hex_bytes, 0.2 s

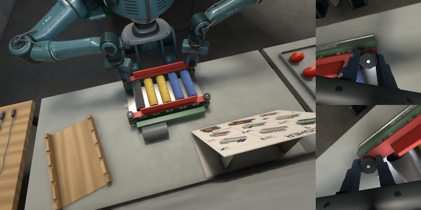R -202 583 456, 0 100 0, 98 0 -21, 29. L 133 582 534, 0 100 0, 98 0 -22, 29. Base. Camera 1491, -6 89 46, 100 7 0

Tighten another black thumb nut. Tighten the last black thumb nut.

800800800800800800D6C8047F780180080081ED6C800800800
